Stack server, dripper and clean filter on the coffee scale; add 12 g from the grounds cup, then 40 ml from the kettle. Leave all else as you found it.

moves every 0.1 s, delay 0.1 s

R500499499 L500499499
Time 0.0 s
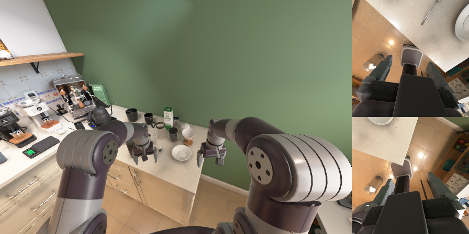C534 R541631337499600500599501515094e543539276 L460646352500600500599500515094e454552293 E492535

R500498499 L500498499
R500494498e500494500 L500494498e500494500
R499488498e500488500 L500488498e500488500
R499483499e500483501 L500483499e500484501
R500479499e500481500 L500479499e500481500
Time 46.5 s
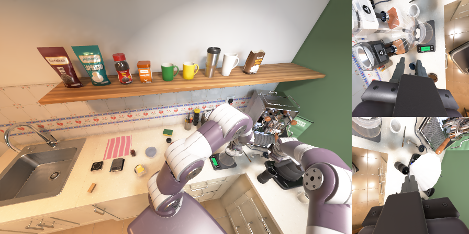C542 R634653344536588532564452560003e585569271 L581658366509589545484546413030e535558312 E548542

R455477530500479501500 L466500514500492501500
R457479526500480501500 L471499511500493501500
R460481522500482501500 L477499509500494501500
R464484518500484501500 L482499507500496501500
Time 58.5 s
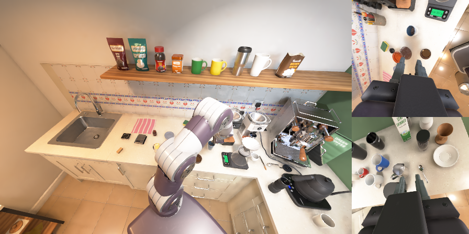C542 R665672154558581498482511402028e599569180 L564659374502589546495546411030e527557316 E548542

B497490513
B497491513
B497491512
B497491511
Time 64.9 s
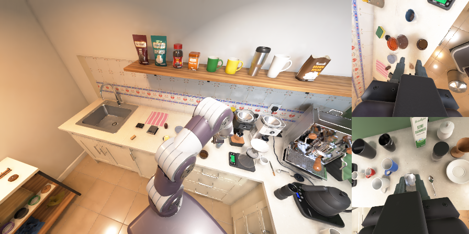C542 R665672154558581498482511402028e598569181 L564659374502589546495546411030e527557316 E548542

B498497504
B498497505
B497496505
B497496505
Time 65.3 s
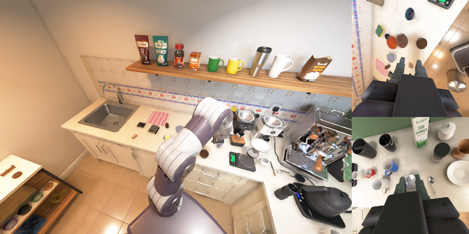C542 R665672154558581498482511402028e598569180 L564659374502589546495546411030e527557316 E548542

B497496506
B497496506
B497495506
B497495506
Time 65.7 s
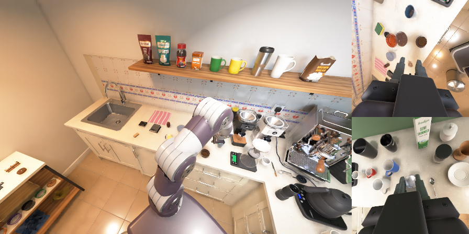C542 R665672154558581498482511402028e598569181 L564659374502589546495546411030e527557316 E548542

B497496506
B497496506
B497496506
B497496505
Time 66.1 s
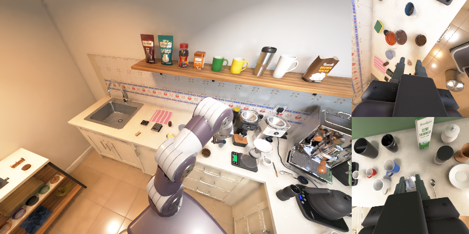C542 R665672154558581498482511402028e598569181 L564659374502589546495546411030e527557316 E548542

B498496505
B498496505
B497496505
B497496505
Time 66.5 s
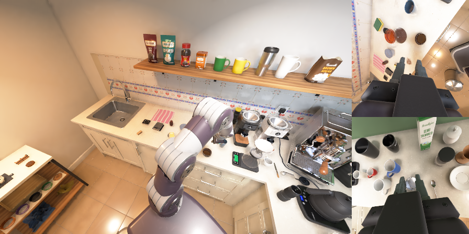C542 R665672154558581498482511402028e598569180 L564659374502589546495546411030e527557316 E548542

B498496505
B498497504
B498497504
B498497503
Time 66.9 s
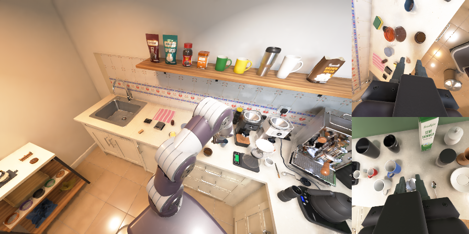C541 R665672154558581498482511402028e598569181 L564659374502589546495546411030e527557316 E548542

B499498503
B499499503
hold
B499499501
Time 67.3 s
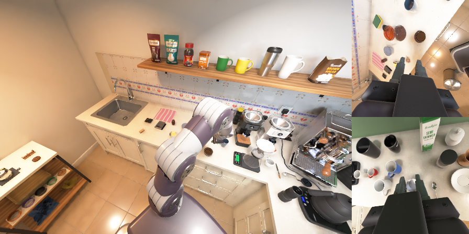C542 R665672154558581498482511402028e598569181 L564659374502589546495546411030e527557316 E548542

hold
hold
B498496505
B492487516
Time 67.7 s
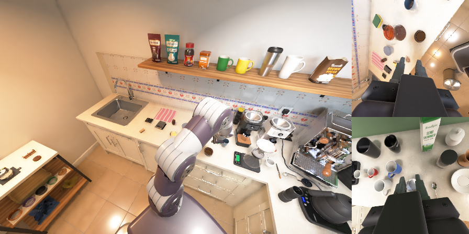C542 R665672154558581498482511402028e598569180 L564659374502589546495546411030e528557316 E548542

B485477531
B479466544
B474457555
B471452562
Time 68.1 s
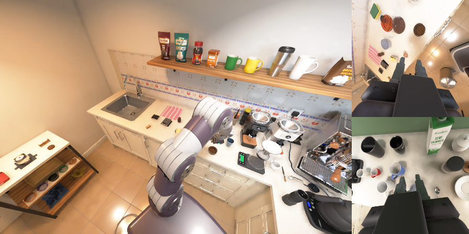C542 R665671153558581498482510402028e600569177 L564659373503589546495546411030e526557311 E548542

B470449565
B470450565
B472453561
B476460553
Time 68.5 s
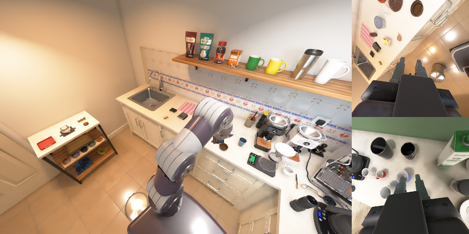C541 R665672155558581498482511402028e598569182 L564659375502589546495546412030e528557317 E548542

B481469541
B487479527
B494490512
B493497503
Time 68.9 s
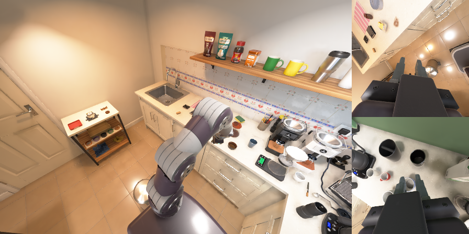C541 R665672155558581498482511402028e597569183 L564658375502589546495546412030e527557319 E548542

B484497501
B472493503
B461489504
B452486505
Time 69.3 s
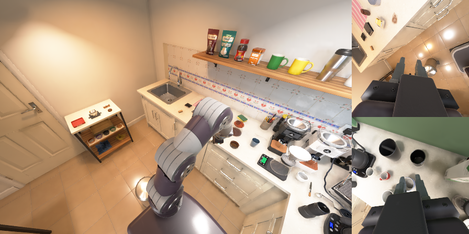C542 R664672152558581497482510402028e595569174 L563660372502589545495545411030e524557309 E548542

B445484506
B441483507
B441483507
B443484507
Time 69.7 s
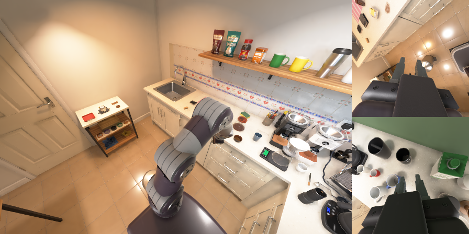C541 R665672154558581498482511402028e597569179 L564658374502589546495546412030e526557314 E548542

B448486506
B455487505
B463490504
B474493503
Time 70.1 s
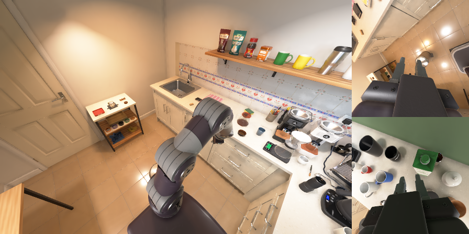C541 R665672155558581498482511402028e598569180 L564659375503589546495546412030e527557316 E548542

B487496502
hold
hold
hold
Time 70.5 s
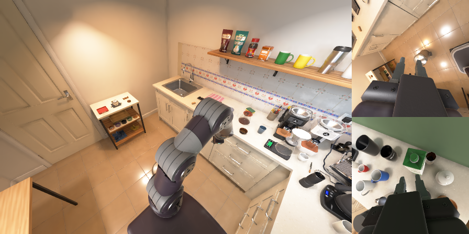C541 R665672155558581498482511402028e599569182 L564659375502589546495546411030e528557318 E548542

hold
hold
hold
hold
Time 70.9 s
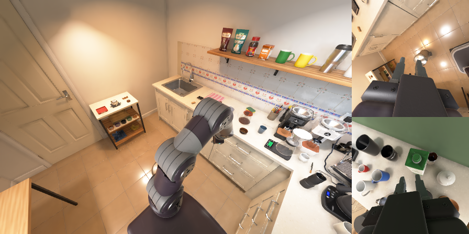C541 R665672154558581498482511402028e598569181 L564659374502589546495546411030e527557316 E548542

hold
hold
R499501501 L499502501
R498507500e500508500 L498507500e500508500
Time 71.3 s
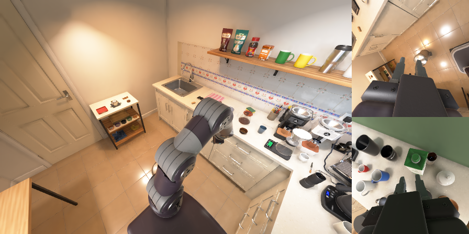C542 R665672154558581498482511402028e598570180 L564659374502589546495546411030e527557316 E548542

R498515499e500516500 L498515499e500516500
R498521499e500522500 L498522499e501521501
R499524500e501524499 L499525500e502524501
R499522501e501523500 L499523501e500523500
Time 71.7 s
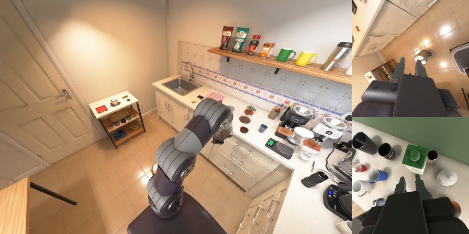C541 R665673154558581498482511402028e599572180 L564660374502589546495546411030e528559317 E548542

R499520501e500522501 L498521501e500522500
R498519501e499521500 L498520500e500521500
R498520500e500521500 L498521500e500521500
R498519500e500521500 L498520500e500521500
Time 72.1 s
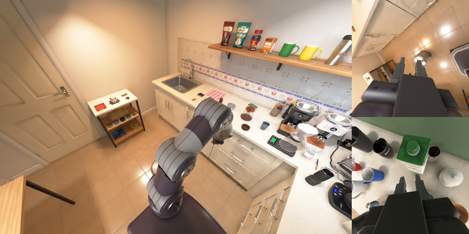C542 R665674154558581498482511402028e598572180 L564660374502589546495546411030e528559317 E548542

R498517500e499519500 L498518500e499520499
R499512500e499514501 L498512500e497516498
L499505501
hold
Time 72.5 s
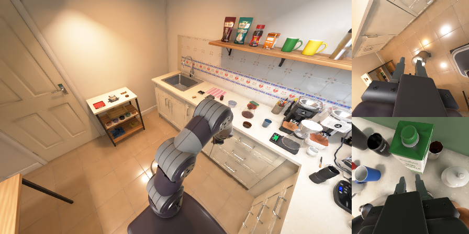C542 R665672154558581498482511402028e598569181 L564659374502589546495546411030e527557316 E548542

L498500500
hold
hold
E499500
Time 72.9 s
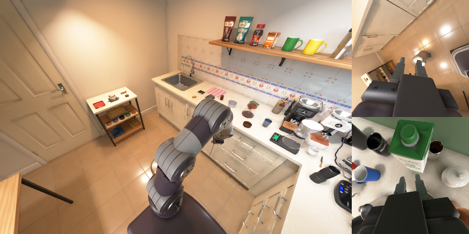C542 R665672154558581498482511402028e598570180 L564659374502589546495546411030e527558316 E548542

E486501
R498499501 E463502
E432503
E402504
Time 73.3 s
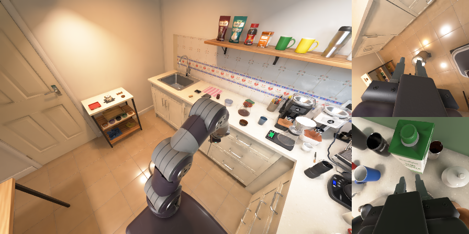C542 R671672169558581503491511401028e602569189 L551659379498589546503546411030e519557318 E543542

E375506
E356507
E345507
E342507
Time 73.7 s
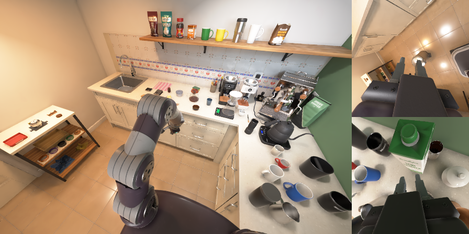C544 R674672282545581537551511415028e606569257 L452659379471589536555546431030e463557312 E506544

E348507
E363506
E385505
E414504
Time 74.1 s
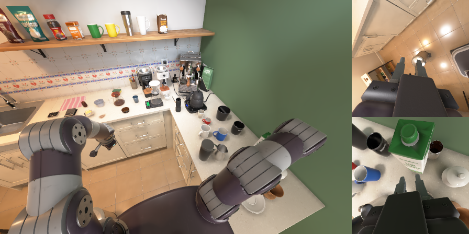C545 R611671373515581556591511461028e570568313 L374658323456589512585546476030e423556274 E471545

E447503
hold
hold
hold
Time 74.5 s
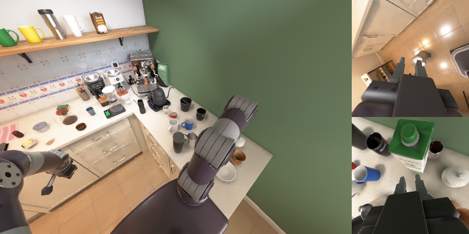C546 R583671390504581558597511478028e554568325 L360658298454589504588546491030e416556259 E460546

hold
hold
hold
R505493494
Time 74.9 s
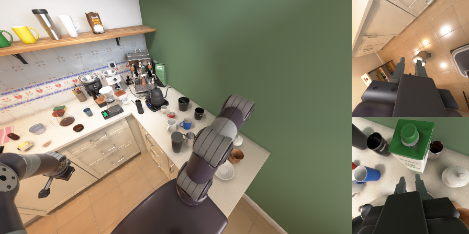C546 R583671391504581558597511478028e554568325 L359658298454589504588546492030e416556259 E460546

R511486490500501500500
R517479485500502500500
R522474482500502500500
R527467480500503500500
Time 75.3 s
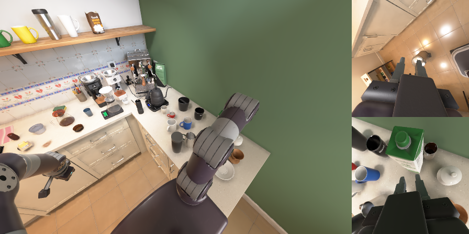C546 R590663385505581558597511476028e556562320 L359658298454589504588546492030e416556259 E460546

R530463482500504500500
R530474498499505500500
R529491516499506500500
R529516524500505500500
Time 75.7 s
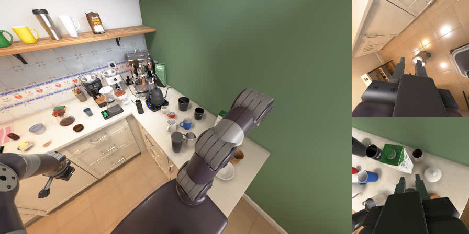C546 R601652384509581557595511470028e559558319 L359658298454589504588546492030e416556260 E460546

R529535523
R527541520501502500500
R524539518501503499500
R519535518
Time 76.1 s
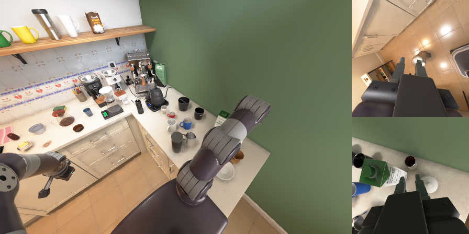C546 R613667393510582557594511466028e569576327 L359658298454589504588546492030e415556259 E460546

R514531518
R509526517
R506522516
R503517514
